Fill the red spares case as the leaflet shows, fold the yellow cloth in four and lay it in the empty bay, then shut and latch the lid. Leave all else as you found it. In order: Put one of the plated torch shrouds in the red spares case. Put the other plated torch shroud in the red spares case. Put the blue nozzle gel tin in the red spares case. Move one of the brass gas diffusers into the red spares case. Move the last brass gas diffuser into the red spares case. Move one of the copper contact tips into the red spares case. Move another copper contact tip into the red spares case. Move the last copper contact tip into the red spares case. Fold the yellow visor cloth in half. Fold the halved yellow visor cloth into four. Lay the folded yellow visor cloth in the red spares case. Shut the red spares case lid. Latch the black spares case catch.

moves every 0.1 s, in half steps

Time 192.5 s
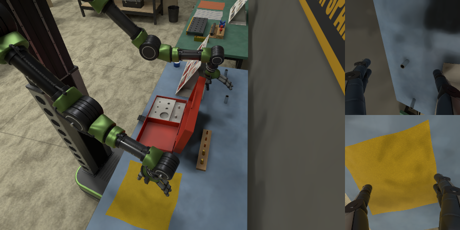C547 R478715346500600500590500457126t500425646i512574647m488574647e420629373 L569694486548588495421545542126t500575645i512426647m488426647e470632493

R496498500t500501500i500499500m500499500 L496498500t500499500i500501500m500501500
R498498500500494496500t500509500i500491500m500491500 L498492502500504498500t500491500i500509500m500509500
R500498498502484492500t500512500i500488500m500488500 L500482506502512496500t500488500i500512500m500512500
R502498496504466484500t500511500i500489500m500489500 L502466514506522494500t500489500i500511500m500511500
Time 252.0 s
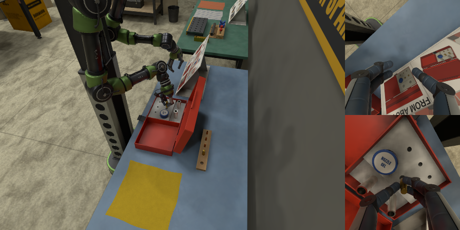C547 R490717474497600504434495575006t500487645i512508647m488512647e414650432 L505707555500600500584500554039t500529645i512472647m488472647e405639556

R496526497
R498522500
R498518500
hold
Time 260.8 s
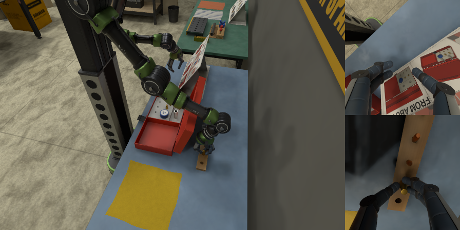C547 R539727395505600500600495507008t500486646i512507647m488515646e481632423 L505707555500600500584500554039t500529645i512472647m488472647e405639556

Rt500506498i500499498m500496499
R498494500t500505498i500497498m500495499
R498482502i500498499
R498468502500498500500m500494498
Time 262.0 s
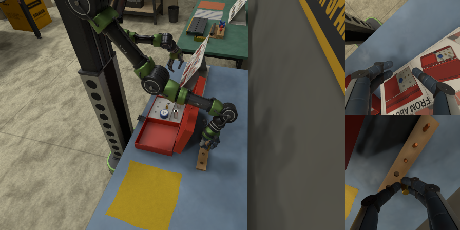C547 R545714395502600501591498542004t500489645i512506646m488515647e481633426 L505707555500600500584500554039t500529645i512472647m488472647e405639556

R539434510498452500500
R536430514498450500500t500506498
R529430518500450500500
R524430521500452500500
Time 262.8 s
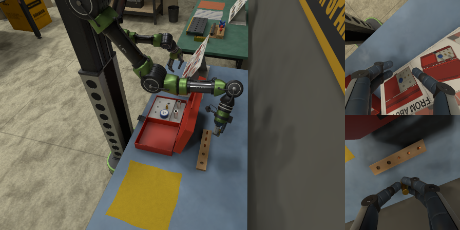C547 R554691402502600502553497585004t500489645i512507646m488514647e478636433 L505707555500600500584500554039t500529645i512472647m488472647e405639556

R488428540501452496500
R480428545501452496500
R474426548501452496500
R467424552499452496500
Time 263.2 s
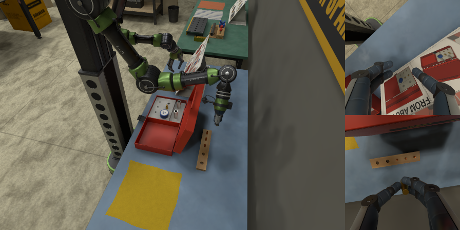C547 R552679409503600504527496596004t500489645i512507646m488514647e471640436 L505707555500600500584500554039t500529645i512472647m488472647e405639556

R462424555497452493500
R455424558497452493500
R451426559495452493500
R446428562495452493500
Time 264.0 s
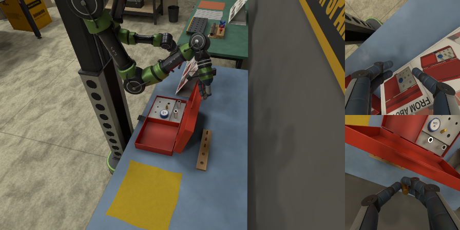C547 R535655430509600501471502596004t500489645i512507646m488514647e453648444 L505707555500600500584500554039t500529645i512472647m488472647e405639556

R431470578496452501500
R430488581495452503500
R429512585496452507500
R431534586498452510500
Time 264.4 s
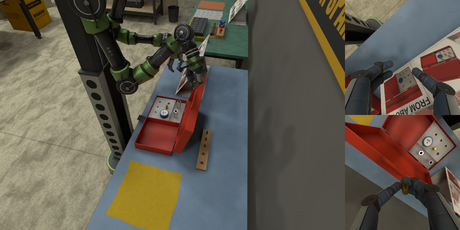C547 R524652444508600500446504584004t500489645i512507646m488514647e443650446 L505707555500600500584500554039t500529645i512472647m488472647e405639556

R434558584498452510500
R439576579500452510500
R443590576500452510500
R448600573502452509500
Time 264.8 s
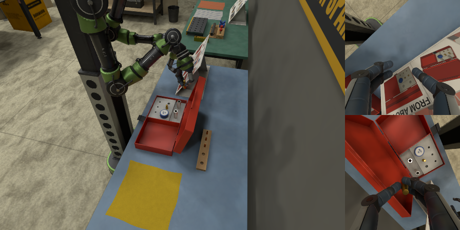C547 R514664458502600500424502565004t500489645i512507646m488514647e429651443 L505707555500600500584500554039t500529645i512472647m488472647e405639556

R451606569501452506500
R454610566501452504500
R456614562502452502500
R458616563504452503500
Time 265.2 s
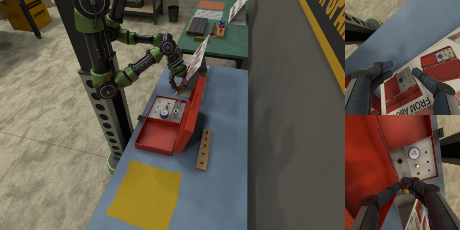C547 R506682469498600499409499542004t500489645i512507646m488514647e418651438 L505707555500600500584500554039t500529645i512472647m488472647e405639556

R456618562504452503500
R456616562504452503500
R455614560504454503500
R458604555504458501500
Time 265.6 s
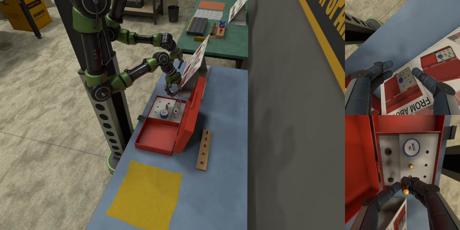C547 R499702480497600499401497515004t500489645i512507646m488514647e413650432 L505707555500600500584500554039t500529645i512472647m488472647e405639556

R464586544504468501500
R475560534502476500500
R486534520
hold
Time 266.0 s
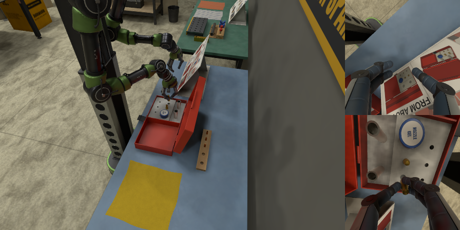C547 R494713486496600499400496499004t500489645i512507646m488514647e413649430 L505707555500600500584500554039t500529645i512472647m488472647e405639556

hold
R500500500502500500500
hold
hold
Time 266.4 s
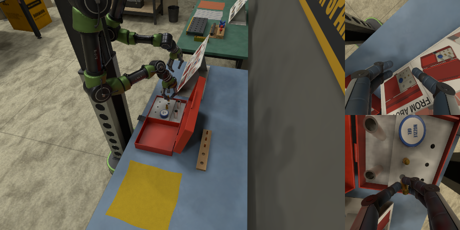C547 R493714486496600500400496498004t500489645i512507646m488514647e413649430 L505707555500600500584500554039t500529645i512472647m488472647e405639556

hold
hold
hold
R500500498
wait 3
R500512498
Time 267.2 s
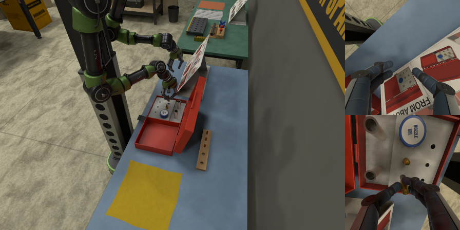C547 R494714486496600500400496498004t500489645i512507646m488514647e413649430 L505707555500600500584500554039t500529645i512472647m488472647e405639556

R500524498500500502500
R501530496
R498526498
R498522498
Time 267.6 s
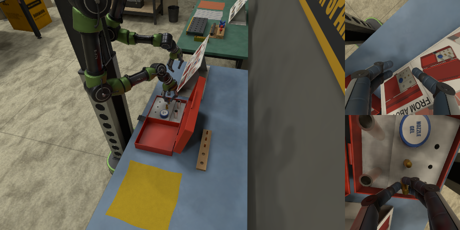C547 R494719486495600500400495498004t500489645i512507646m488514647e413649431 L505707555500600500584500554039t500529645i512472647m488472647e405639556

R498518500
hold
hold
hold
hold
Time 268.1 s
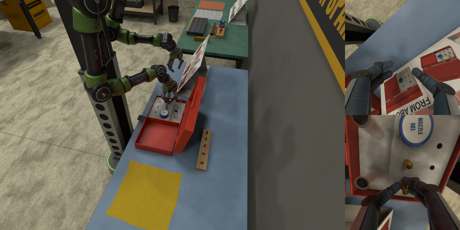C547 R494721486495600500400495498004t500489645i512507646m488514647e414650431 L505707555500600500584500554039t500529645i512472647m488472647e405639556

R500508500
R500516500t500504499i500499500m500493498
Rt500501499i500499500m500498499
R498508500t500499500i500501500m500501500
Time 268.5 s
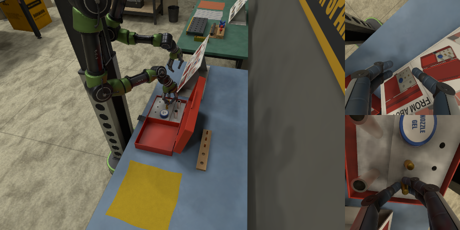C547 R494723486495600500400495498005t500488645i512506646m488515647e414650431 L505707555500600500584500554039t500529645i512472647m488472647e405639556

Rt500498500i500503500m500502500
Rt500497500i500504500m500504500
Rt500496500i500506500m500504500
Rt500493500i500509500m500505500
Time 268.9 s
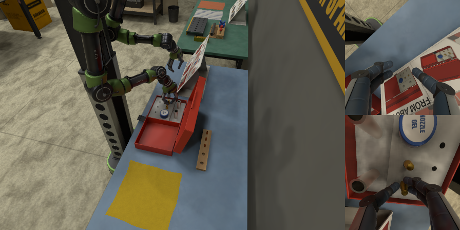C547 R494723486495600500400495498013t500485646i512511646m488519647e414650431 L505707555500600500584500554039t500529645i512472647m488472647e405639556

Rt500495500m500501500
Rm500499500
Ri500503501
R500496500t500498500i500503501m500501500
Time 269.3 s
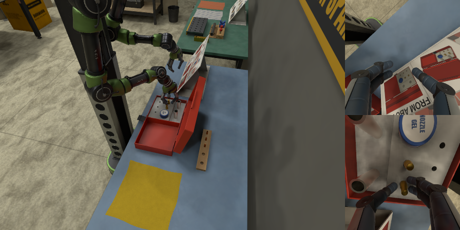C547 R494723486495600500400495498020t500481645i512517646m488519647e414650431 L505707555500600500584500554039t500529645i512472647m488472647e405639556

R500482500m500501500
R500464500i500502500
R500448498500504500500
R503434496500512500500
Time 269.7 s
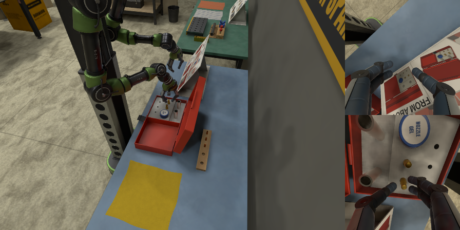C547 R494717486495600500400495499023t500479646i512519647m488520647e413649431 L505707555500600500584500554039t500529645i512472647m488472647e405639556

R512418492500524498500
R521402488498534498500t500503500i500497500m500497500
R533388480496540497500t500503499i500497499m500497499
R542382474496544497500t500503500i500497500m500497500
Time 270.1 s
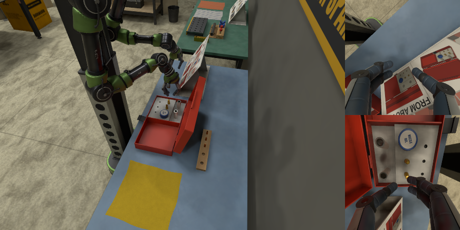C547 R498701483497600500402497518019t500481645i512517646m488518646e414650432 L505707555500600500584500554039t500529645i512472647m488472647e405639556

R549380469496548497500t500503499i500498499m500498499
R556382467497548495500t500499500i500501500m500501500
R559382463497548495500t500503499i500498499m500498499
R561384460497548495500t500500501i500500501m500500501
